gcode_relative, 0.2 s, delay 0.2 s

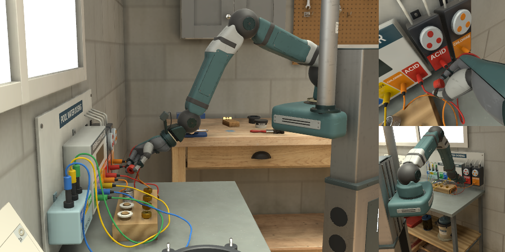R 314 627 97, -29 77 -57, 95 18 -25, 10, tips 15 30 124, 16 65 125, 7 45 63. Base. Camera -852 1364 463, 76 -63 -17, -64 -77 0

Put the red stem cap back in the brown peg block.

G91 G1 X-5.6 Y1.1 Z5.1 A-3.5 B-4.3 C5.6 S0.0
